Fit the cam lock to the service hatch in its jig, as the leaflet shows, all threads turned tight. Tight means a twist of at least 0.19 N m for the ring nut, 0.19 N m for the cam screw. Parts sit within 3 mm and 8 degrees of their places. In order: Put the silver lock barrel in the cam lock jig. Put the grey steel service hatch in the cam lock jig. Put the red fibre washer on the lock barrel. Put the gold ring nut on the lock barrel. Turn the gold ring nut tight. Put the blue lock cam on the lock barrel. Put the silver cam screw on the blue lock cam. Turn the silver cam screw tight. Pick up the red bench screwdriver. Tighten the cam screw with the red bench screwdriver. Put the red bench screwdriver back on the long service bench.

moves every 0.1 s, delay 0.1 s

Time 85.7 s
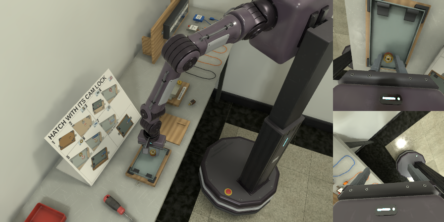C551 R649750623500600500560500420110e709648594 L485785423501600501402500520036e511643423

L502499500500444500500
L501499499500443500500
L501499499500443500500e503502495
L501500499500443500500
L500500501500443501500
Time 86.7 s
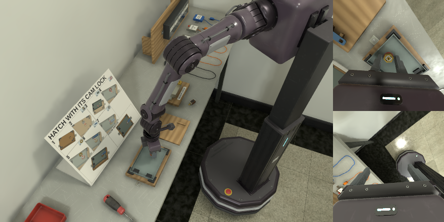C551 R649750623500600500560500420110e709648594 L485785423500600501540500408036e512644421

L501499500500444500500
L501500500500443500500
L501500499500443500500
L501499500500444500500
L501499500500444500500
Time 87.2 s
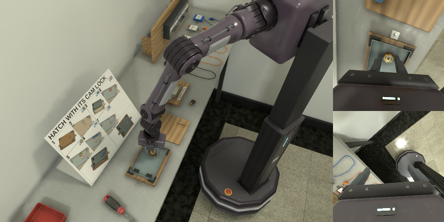C551 R649750623500600500560500420110e709648594 L485785423501600500600499503036e512644421

L501499499500443500500e503502496
Re499498503 L501499499500443500500
L501499500500443500500
L501500499499443500500
L501500500500447500500
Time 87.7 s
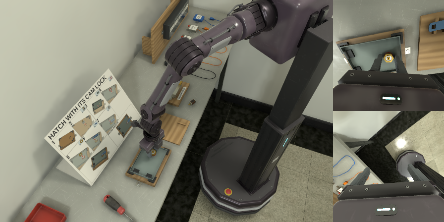C551 R649750623500600500560500420110e708648594 L485784423500600501553499585036e513644420

L501499500500468500500
L501499499500489500500
hold
hold
L501500500500501500485
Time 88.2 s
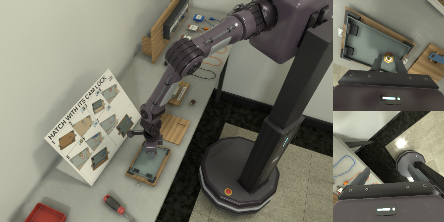C551 R649750623500600500560500420110e708648594 L485784423500600500504500600036e513644419

hold
L501499500
hold
hold
hold
L501499500500504500495
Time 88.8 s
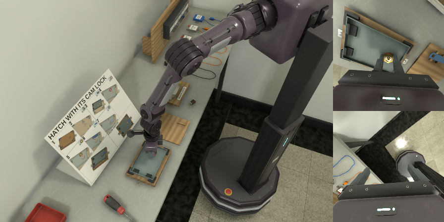C551 R649750623500600500560500420110e708648594 L485785423500600500505500600026e513644420

L501499500500522500500
L501499500500542500500e500501499
L501500499501551500500
L501500499501552500500
L501500499500553500500
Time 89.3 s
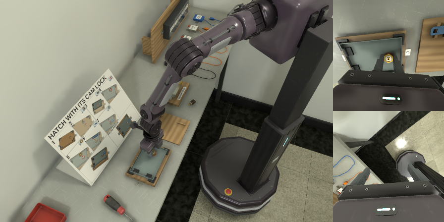C551 R649750623500600500560500420110e708648594 L485785423501600501563499577025e513644420

L501500499500553500500
L501500499500552500500
L501500499500552501500
L501500499500552501500
L501500499500553500500
